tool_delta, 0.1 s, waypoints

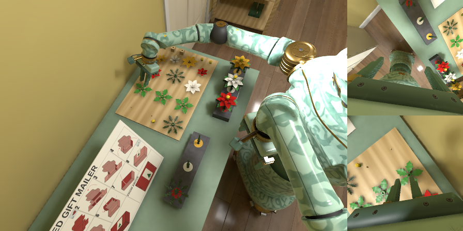R -177 874 636, -28 93 -25, -66 0 75, 25. L 203 625 210, 0 100 0, -24 0 97, 110. Base. Camera 1696, -3 89 45, 100 4 0

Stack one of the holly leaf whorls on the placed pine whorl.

R496511501499500500500 L499500500 B500499501
